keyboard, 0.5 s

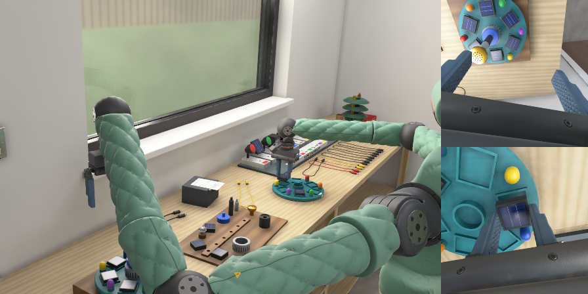R 300 745 1899, 0 100 0, -83 0 55, 39. L -242 495 1075, 0 100 0, -81 0 -59, 110. Base. Camera 804, 1 31 95, 100 -4 0

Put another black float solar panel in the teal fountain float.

R> f11 x6
